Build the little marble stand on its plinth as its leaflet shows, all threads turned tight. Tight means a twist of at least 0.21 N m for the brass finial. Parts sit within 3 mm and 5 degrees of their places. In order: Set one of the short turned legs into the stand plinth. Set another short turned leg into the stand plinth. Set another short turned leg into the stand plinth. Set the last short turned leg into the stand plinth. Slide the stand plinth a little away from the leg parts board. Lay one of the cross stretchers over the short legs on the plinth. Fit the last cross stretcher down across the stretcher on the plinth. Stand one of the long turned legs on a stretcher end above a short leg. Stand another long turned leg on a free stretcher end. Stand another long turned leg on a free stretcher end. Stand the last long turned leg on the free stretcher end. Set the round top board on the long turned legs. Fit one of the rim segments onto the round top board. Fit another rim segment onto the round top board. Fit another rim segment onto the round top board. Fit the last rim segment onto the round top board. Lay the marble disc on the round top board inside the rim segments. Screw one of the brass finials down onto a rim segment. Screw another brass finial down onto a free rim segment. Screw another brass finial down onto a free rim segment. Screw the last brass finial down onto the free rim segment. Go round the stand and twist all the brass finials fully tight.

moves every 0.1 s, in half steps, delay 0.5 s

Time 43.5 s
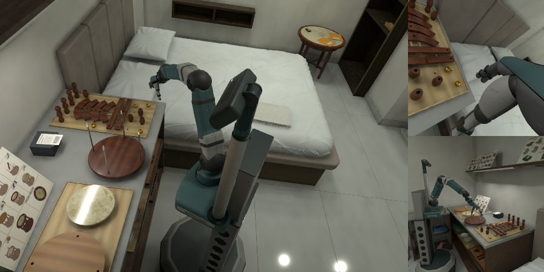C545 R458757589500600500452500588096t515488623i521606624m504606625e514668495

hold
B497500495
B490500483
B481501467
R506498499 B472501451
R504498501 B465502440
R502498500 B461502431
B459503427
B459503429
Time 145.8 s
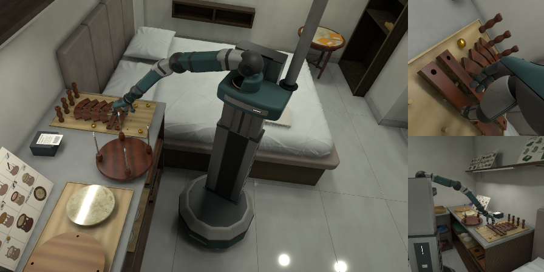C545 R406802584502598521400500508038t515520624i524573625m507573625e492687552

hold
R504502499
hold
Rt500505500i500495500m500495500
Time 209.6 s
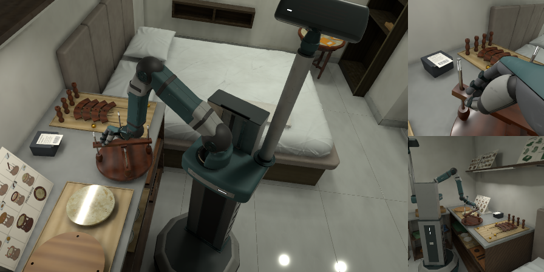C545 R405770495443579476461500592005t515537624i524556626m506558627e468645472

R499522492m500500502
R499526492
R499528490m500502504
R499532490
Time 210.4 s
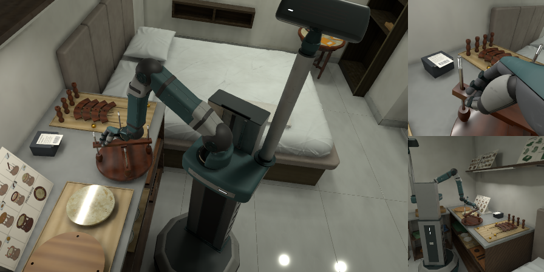C545 R404771495442578476460498592002t515537624i524556626m507553621e467647473

Rm499508508
R492508499m499510508
Rm500511506
Rm500512506
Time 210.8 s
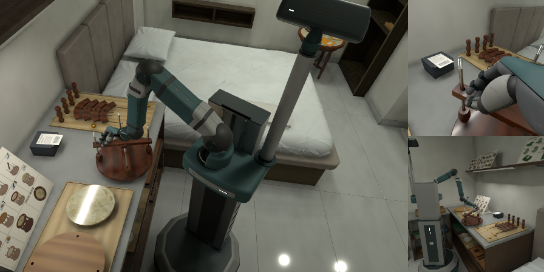C545 R404771495442578477460497591001t515537624i524556626m506551620e466648473

R495512497m500512506
Rm501513506
R495506497m501514506
R495502497
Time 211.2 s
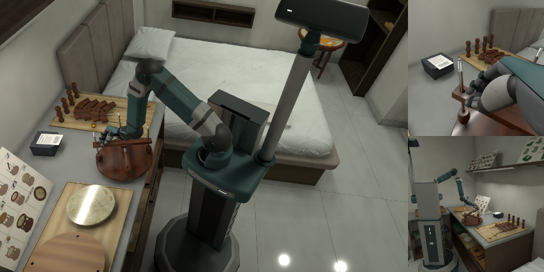C545 R404770496442578477460497591001t515537624i524556626m505552624e467647473

R494496497m501514505
R496494499t500495500i500505500m501516503
R498494498t500492500i500508500m500516500
Rm500502497
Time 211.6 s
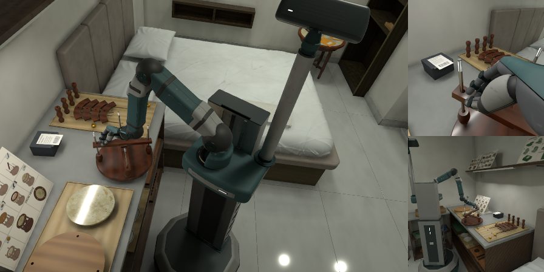C545 R404770495442578477460497592002t515537624i524556626m506554626e467646473

Rm500494496
Rm500491496
hold
hold
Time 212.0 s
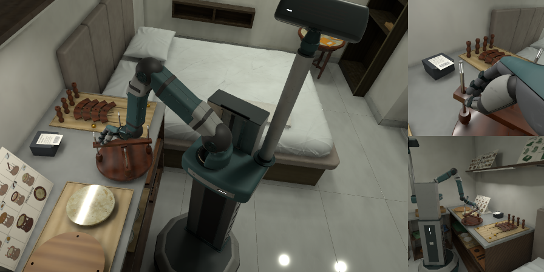C545 R403769495442578477460498592017t515534624i524560626m507572630e468645472

R498500502499500496500m500499500
R495500505497500492500
R489496510496498484500
R484494512493496479500
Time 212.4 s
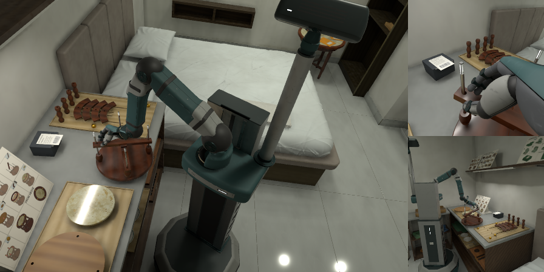C545 R403769495442578477460498592020t515530624i524564626m507566625e468645472

R477494511493496479500
R475496507493496481500
R466498501496494488500
R460500491499494496500
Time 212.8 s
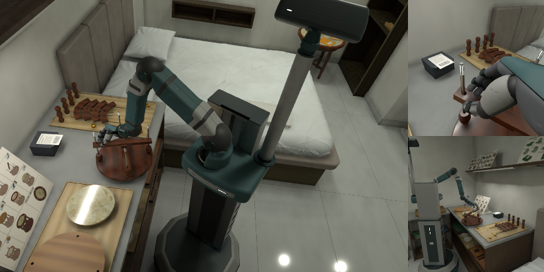C545 R402768496449582474459503591020t515530624i524564626m507565625e469644472

R468502486500494500500
R479502483500496500500
R492502483500496500500
R500502484
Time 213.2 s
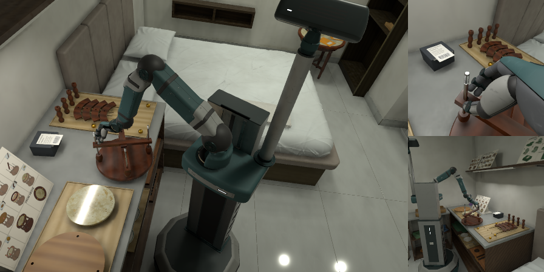C545 R396768497459586469456511589020t515530624i524564626m507565625e469642471

R503502490
hold
hold
hold
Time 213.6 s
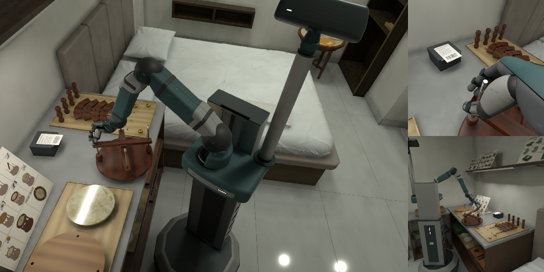C545 R392768494460586468454511588020t515530624i524564626m507565625e467644469

R502502500
R504504501
R505506503
R502508502
R502512500
R502514500
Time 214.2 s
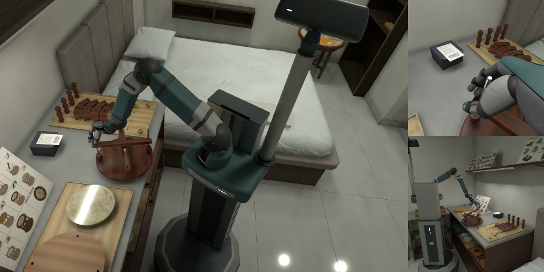C545 R392768493460586468453511588020t515530624i524564626m507565625e467644468

R502518498
R502520498m499502502
R503524495m499504503
R505526495
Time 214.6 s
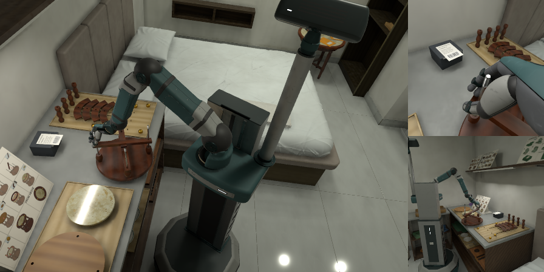C545 R393769493460586468454511588019t515530624i524564626m507563625e467644469

R505530493m498506504
R498500500500500500500m498508505
Rm498509506
Rm499509505
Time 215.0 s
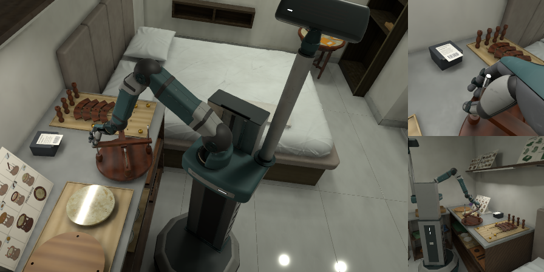C545 R392770494459586469453509588018t515530624i524564626m507561623e466645469

Rm500507504
Rm500507503
Rm500507503
R499504496498500498500
